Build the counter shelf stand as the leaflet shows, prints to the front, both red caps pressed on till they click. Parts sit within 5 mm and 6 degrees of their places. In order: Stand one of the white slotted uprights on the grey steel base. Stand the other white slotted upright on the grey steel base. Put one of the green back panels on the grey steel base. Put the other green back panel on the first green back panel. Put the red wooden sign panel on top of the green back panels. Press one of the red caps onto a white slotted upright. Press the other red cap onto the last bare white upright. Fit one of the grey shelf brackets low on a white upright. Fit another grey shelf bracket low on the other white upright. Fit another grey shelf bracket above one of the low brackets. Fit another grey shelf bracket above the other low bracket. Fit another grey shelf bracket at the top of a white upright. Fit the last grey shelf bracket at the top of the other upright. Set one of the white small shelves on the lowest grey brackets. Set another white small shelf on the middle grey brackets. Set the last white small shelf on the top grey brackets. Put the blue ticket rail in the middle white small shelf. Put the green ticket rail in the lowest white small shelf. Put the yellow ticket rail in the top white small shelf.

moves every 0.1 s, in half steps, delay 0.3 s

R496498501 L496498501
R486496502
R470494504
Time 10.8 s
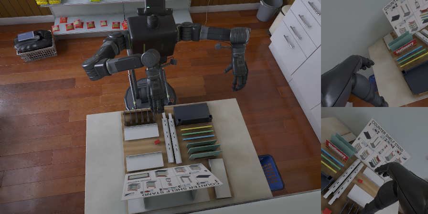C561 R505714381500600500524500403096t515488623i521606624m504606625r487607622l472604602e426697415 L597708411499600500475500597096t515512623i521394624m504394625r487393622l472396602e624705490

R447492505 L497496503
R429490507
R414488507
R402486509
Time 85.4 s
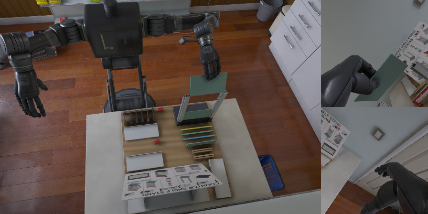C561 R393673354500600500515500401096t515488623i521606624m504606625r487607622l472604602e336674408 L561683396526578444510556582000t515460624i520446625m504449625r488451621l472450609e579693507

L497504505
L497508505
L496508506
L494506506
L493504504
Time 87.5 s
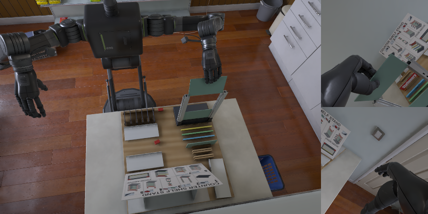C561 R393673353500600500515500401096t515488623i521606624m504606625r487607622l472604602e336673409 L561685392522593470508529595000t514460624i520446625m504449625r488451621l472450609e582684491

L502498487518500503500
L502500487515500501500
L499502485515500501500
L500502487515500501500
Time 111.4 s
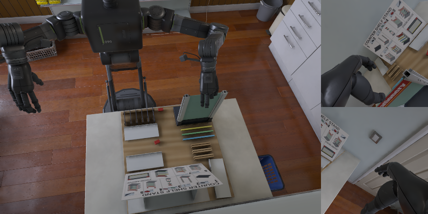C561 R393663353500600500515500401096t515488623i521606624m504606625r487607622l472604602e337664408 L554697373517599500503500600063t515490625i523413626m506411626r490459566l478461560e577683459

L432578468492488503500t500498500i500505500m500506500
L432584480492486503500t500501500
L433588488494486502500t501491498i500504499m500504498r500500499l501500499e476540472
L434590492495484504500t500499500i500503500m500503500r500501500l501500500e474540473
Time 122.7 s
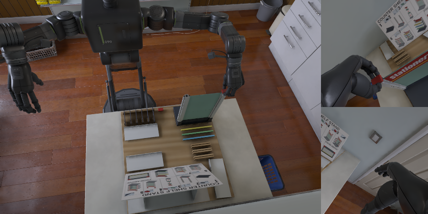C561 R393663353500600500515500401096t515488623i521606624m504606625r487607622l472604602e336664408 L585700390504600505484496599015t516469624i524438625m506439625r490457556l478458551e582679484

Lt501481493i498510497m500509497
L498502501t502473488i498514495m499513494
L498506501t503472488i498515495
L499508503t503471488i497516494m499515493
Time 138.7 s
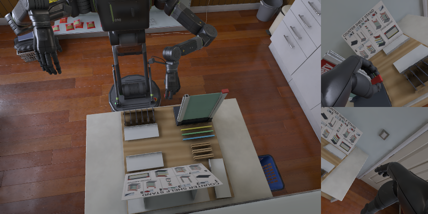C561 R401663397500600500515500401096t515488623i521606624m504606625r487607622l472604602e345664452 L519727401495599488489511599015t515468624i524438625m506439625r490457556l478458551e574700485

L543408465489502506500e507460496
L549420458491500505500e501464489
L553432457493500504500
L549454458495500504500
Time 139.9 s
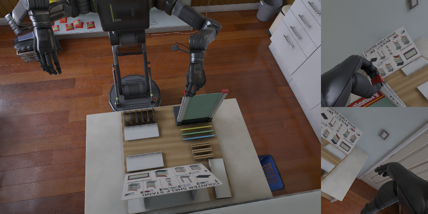C561 R401663397500600500515500401096t515488623i521606624m504606625r487607622l472604602e345664452 L539696383487596476490523597015t515468624i524438625m506439625r490457556l478458551e575689483

hold
L499498503
L496498501
hold
Lt500484495i499509497
hold
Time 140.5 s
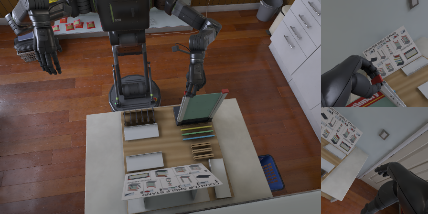C561 R401663397500600500515500401096t515488623i521606624m504606625r487607622l472604602e345664452 L539696383487596475490523597015t515468624i524438625m506439625r490457556l478458551e575689483

hold
L504506505496502508500
L507512508492502513500
L508512510
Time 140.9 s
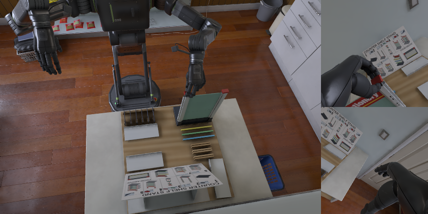C561 R401663397500600500515500401096t515488623i521606624m504606625r487607622l472604602e345664452 L539696383487596475490523597015t514468624i524438625m506439625r490457556l478458551e575689482

L506506511
L505502509
L502500506502500499500
L498500501512498492500
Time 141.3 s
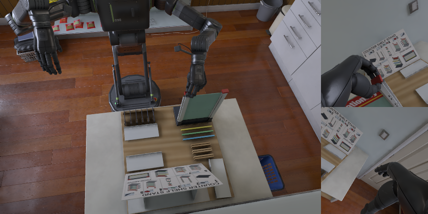C561 R401663397500600500515500401096t515488623i521606624m504606625r487607622l472604602e345664452 L540698384482594472489526596015t514468624i524438625m506439625r490457556l478458551e577692486

L494500494526496483500
L491502490530496477500
L491502490530496477500
L494502494527498479500
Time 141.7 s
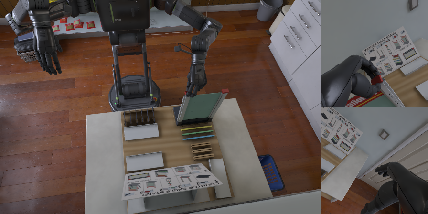C561 R401663397500600500515500401096t515488623i521606624m504606625r487607622l472604602e345664452 L540699385487597480489519598015t514468624i524438625m506439625r490457556l478458551e575690483

L494502496523498482500
Lt502484495m500509497
L500500500505500496500
hold
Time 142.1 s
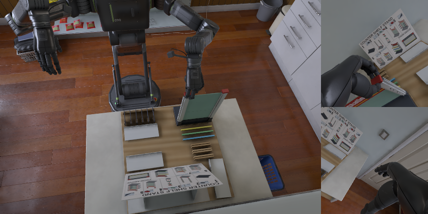C561 R401663397500600500515500401096t515488623i521606624m504606625r487607622l472604602e345664452 L539699383501600498489502599015t514468624i524438625m506439625r490457556l478458551e567683473

hold
hold
L501498504488498508500
L502496506478498518500
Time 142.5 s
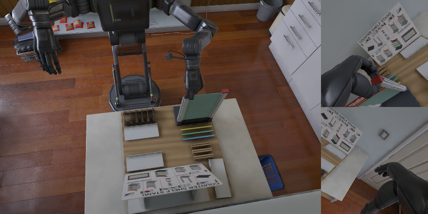C561 R401663397500600500515500401096t515488623i521606624m504606625r487607622l472604602e345664452 L539699383503600501489499599015t514469624i524438625m506439626r490457556l478458551e566683472

L505492509471498522500
L507490508471498522500
L507488508471498522500t503483495i498508497
L504490507473500520500
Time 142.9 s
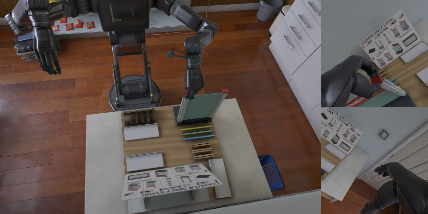C561 R401663397500600500515500401096t515488623i521606624m504606625r487607622l472604602e345664452 L539699383494599489487510599015t514468624i524438625m506439626r490457556l478458551e570686477

L502492506481500513500
L499496504e509502514
hold
hold
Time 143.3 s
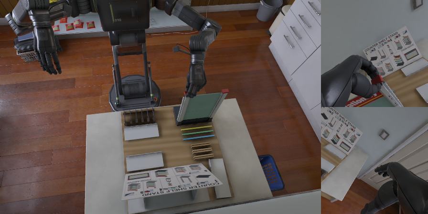C561 R401663397500600500515500401096t515488623i521606624m504606625r487607622l472604602e345664452 L539697384482594472485525596015t515469624i523438625m506439626r490457556l478458551e575692484

hold
L499502504499504498500
L500506506496508495500
L503508508496506495500
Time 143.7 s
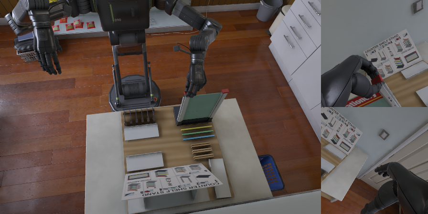C561 R401663397500600500515500401096t515488623i521606624m504606625r487607622l472604602e345664452 L539697383482594472484526595015t515469624i523438625m506439626r490457556l478458551e576691485

L503504509
L505502509
L504500507502500499500
L498498501514498491500
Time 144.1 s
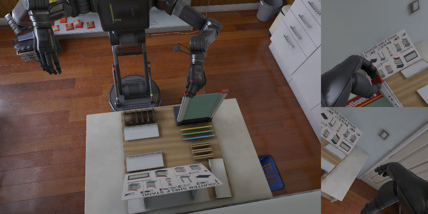C561 R401663397500600500515500401096t515488623i521606624m504606625r487607622l472604602e345664452 L539698384483594471488528595015t515469624i523438625m506439626r490457556l478458551e577692487

L494500494525496481500
L490500489530496477500
L490500489530496477500
L491502492527498480500
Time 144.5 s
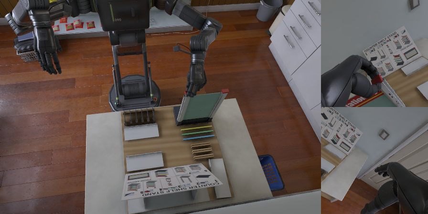C561 R401663397500600500515500401096t515488623i521606624m504606625r487607622l472604602e345664452 L540699385489597479489520597015t515469624i523438625m506439626r490457556l478458551e575689483

L494502496522498482500
L497500499513500489500
hold
hold
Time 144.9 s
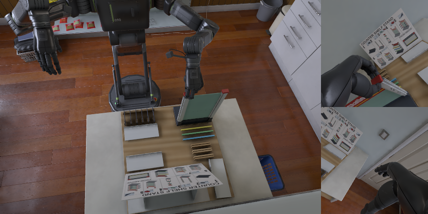C561 R401663397500600500515500401096t515488623i521606624m504606625r487607622l472604602e345664452 L538699383503600497488503599015t515469624i523438625m506439626r490457556l478458551e567683473

L504498505488500508500
L504494505477502514500
L507492508472504518500
L506490506473504520500
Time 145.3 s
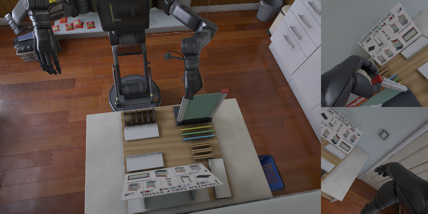C561 R401663397500600500515500401096t515488623i521606624m504606625r487607622l472604602e345664452 L538699383503600498489503599015t515469624i523438625m506439626r490457556l478458551e567683472

L506488506473504520500
L504488505474504517500t501483495i499508498
L502492506482502510500
hold
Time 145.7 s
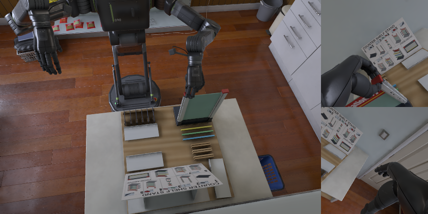C561 R401663397500600500515500401096t515488623i521606624m504606625r487607622l472604602e345664452 L539697383491597479490520598015t515469624i523438625m506439626r490457556l478458551e573689481

L499496503499500503500
hold
hold
L501504504497500503500
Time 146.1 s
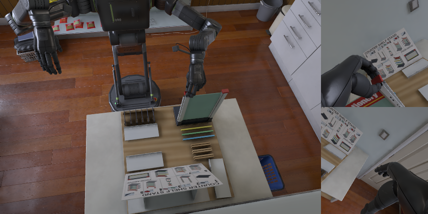C561 R401663397500600500515500401096t515488623i521606624m504606625r487607622l472604602e345664452 L539697383486595472489527596015t515469624i523438625m506439626r490457556l478458551e575691484

L503510508496500508500
L503510509
L503504509
L503502509
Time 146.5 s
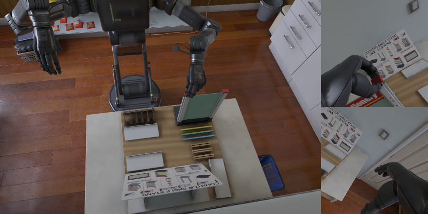C561 R401663397500600500515500401096t515488623i521606624m504606625r487607622l472604602e345664452 L539698383483594471489528595015t515469624i523438625m506439626r490457556l478458551e576692486

L503502508502500499500
L498500501511498490500
L494498494525496481500
L491498490532496477500
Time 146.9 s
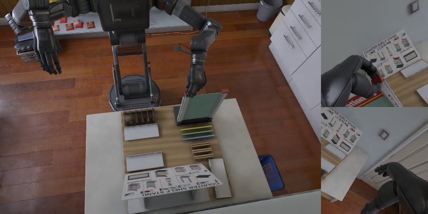C561 R401663397500600500515500401096t515488623i521606624m504606625r487607622l472604602e345664452 L540699385482594471489528595015t515469624i523438625m506439626r490457556l478458551e577693487

L491498490530496477500
L491498492525498479500
L494498496522498482500
L497498499
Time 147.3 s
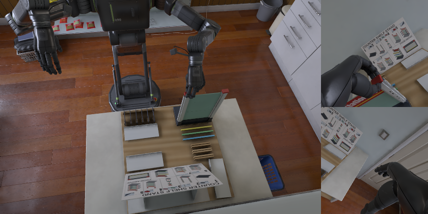C561 R401663397500600500515500401096t515488623i521606624m504606625r487607622l472604602e345664452 L539699384496599489489510599015t515469624i523438625m506439626r490457556l478458551e571687477

L499498503505500496500e492488490
Le499494498
hold
L501498502
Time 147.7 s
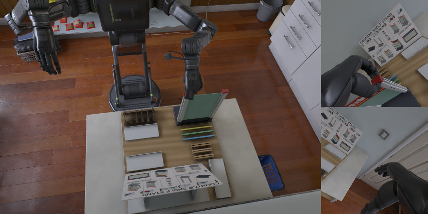C561 R401663397500600500515500401096t515488623i521606624m504606625r487607622l472604602e345664452 L538699383504600499489501599015t515469624i523438625m506439626r490457556l478458551e567683472

L500500500t502475491i499512496m499513494
L500504500t502471488i498514495m499515492
L501508502t503469487i498515495m499517492
L501508502
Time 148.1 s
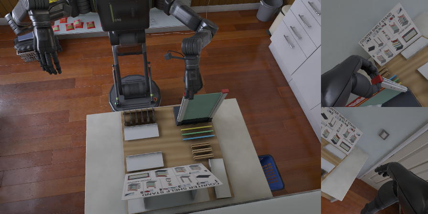C561 R401663397500600500515500401096t515488623i521606624m504606625r487607622l472604602e345664452 L539699383504600499489501599015t515468624i523438625m506439626r490457556l478458551e567683472

L501508502
L501512502500502500500
L501516502
L503520503
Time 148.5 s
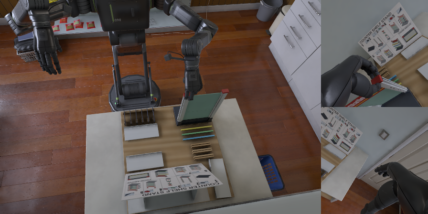C561 R401663397500600500515500401096t515488623i521606624m504606625r487607622l472604602e345664452 L538700383504600499489502599014t514468624i524439625m507439626r490457556l478458551e567684472

L503522503
L503526503
L503526501
L503526501
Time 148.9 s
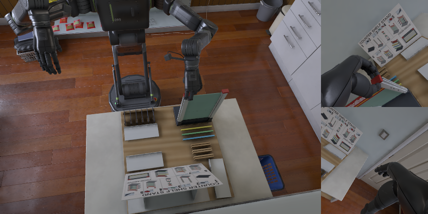C561 R401663397500600500515500401096t515488623i521606624m504606625r487607622l472604602e345664452 L538701383504600498490503599014t514468624i524439625m507439626r490457556l478458551e567684473

L503500501502500499500
hold
hold
hold
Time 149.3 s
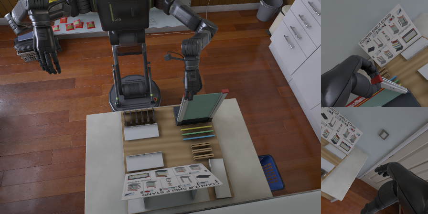C561 R401663397500600500515500401096t515488623i521606624m504606625r487607622l472604602e345664452 L538701383504600498490503599014t514468624i524439625m507439626r490457556l478458551e567684472

hold
hold
hold
L501500504t505467485i497516494
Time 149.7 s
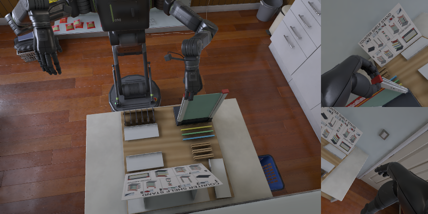C561 R401663397500600500515500401096t515488623i521606624m504606625r487607622l472604602e345664452 L539701383504600498490503599014t514468624i524439625m507439626r490457556l478458551e567684472

Lt503474490i498513496m499514494
Lt501491498i499504499m500505498
Lt500501500i500499500m500499500
L501500502t500501500i500499500
Lt500501500i500498500m500498500
Lt500502500i500498500m500498500
Lt500505500i500494500m500494500r500501501l500501501
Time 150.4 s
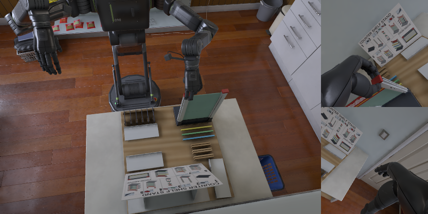C561 R401663397500600500515500401096t515488623i521606624m504606625r487607622l472604602e345664452 L539701383505600498490502599017t514470625i524437626m507438626r490457556l478458551e567684473

Lt501506500i500494500m500494500r500501502l501502503
Lt501504500i500496500m499495499r500502506l501502505
Lm499498499r500501504l500501503
Ll500500502
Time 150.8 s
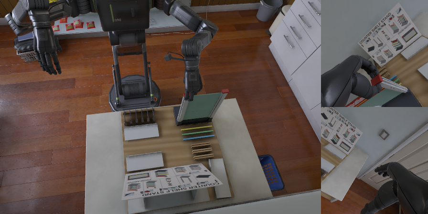C561 R401663397500600500515500401096t515488623i521606624m504606625r487607622l472604602e345664452 L539701383505600498490502599025t514473625i524433626m507433626r490458556l478459552e567684472

Lr500502503l500500502
hold
Lr500501503
Ll500500502
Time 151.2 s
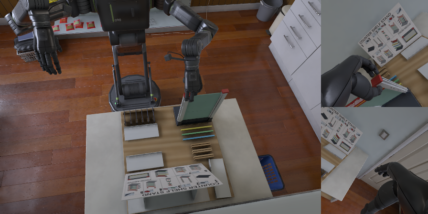C561 R401663397500600500515500401096t515488623i521606624m504606625r487607622l472604602e345664452 L539701383505600498490502599031t515476625i524431626m506430625r490459561l478461556e567684472

hold
Lr500499501
Lr500499501l501500501
L501492504r500499501
L501484504
L501470502
L499460503
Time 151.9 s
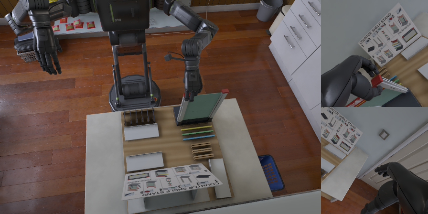C561 R401663397500600500515500401096t515488623i521606624m504606625r487607622l472604602e345664452 L539701383505600498490502599031t515476625i524431626m506430625r490460565l479461559e567684472

L492462503500502500500t500494500i500506500m500505500
L484472503499506498500
L469490502496512495500t500494500i500506500m500505500
L454508502496520493500t500495500i500505500m500505500
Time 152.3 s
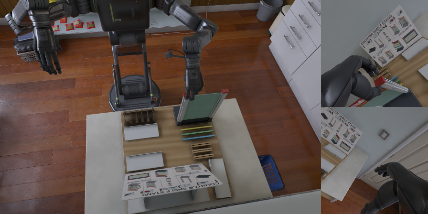C561 R401663397500600500515500401096t515488623i521606624m504606625r487607622l472604602e345664452 L539695383504600498490502599031t515476625i524431626m506430625r490460566l479461559e566681471

L438524504493528492500t500497499i500503499m500501499
L428536505492532490500t501487496i499508498m500506498r500500498l500500499
L424544506490536489500t500497499i500502499m500501500r500500501l500501500
L426550505491536490500t501491498i499505499m500505499r500500499l500500499
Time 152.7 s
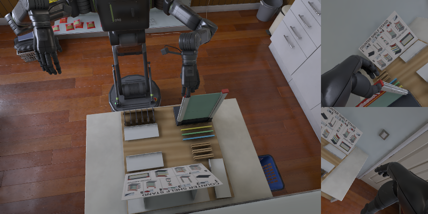C561 R401663397500600500515500401096t515488623i521606624m504606625r487607622l472604602e345664452 L532694383508600495500505600016t515468625i524439626m506437625r490460566l479461559e564682470

L427554507491538490500t501486495i499506498m500507497r500500497l500500497e493528498
L429558509491538490500t499505502i500497501m500499501r500500501l500500501
L432560512491536490500r500500502
L435564515491536490500r500500502l500500502
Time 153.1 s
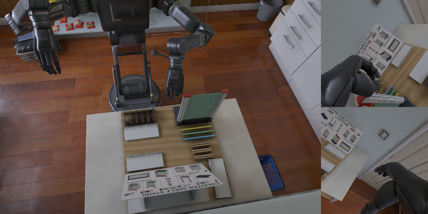C561 R401663397500600500515500401096t515488623i521606624m504606625r487607622l472604602e345664452 L519702383512598488522509597005t516462623i523443624m506440624r490460566l479461559e563687469

L438564516491538490500t500505501
L442566515491538490500
L440568516491536492500
L440570518491536490500
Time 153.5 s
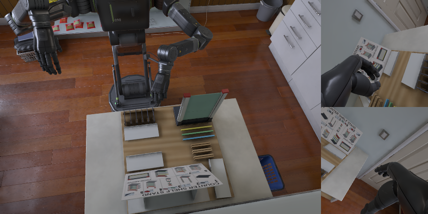C561 R401663397500600500515500401096t515488623i521606624m504606625r487607622l472604602e345664452 L503716385515596477550513586011t515466624i523440625m506439625r490460566l478461560e561696470

L439568518491538490500
L436568517492538490500
L434570516492536488500
L431570514492536488500
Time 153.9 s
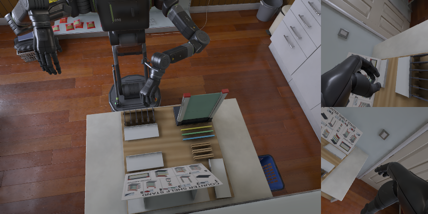C561 R401663397500600500515500401096t515488623i521606624m504606625r487607622l472604602e345664452 L491730387515593467571514569013t515467624i523440625m506439625r490460566l478461559e559703470

L430568512492536488500e465520484
L428570511492536488500e460518482
L430568511490534489500
L434566509492532488500
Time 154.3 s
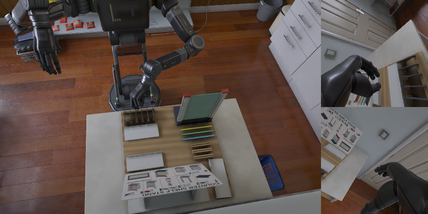C561 R401663397500600500515500401096t515488623i521606624m504606625r487607622l472604602e345664452 L478743389513590459586511551013t515467624i523440625m506439625r490460566l478461559e554707468

L443562506492528490500
L453556503494522494500
L468548498496516495500
L482536496497510497500
